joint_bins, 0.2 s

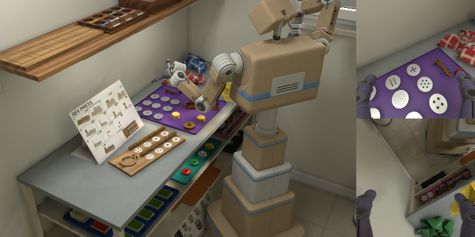R joints -30 142 22 111 -54 32 56, 360 -391 277, 0 0 -100, 0 100 0, 126, tips 0 -74 146, 0 74 147. L joints 21 3 30 108 -52 -73 120, 534 398 189, 78 8 -62, 10 -99 0, 126, tips 0 75 146, 0 -74 147. Torso joints 613. Base. Camera -1530 1181 1285, 78 -33 -53, -39 -92 0

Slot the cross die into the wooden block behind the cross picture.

128 128 128 128 128 128 128 255 128 128 128 128 128 128 126 142 109 115 152 137 125 255 128 126 128 128 131 128 128 128 128 128
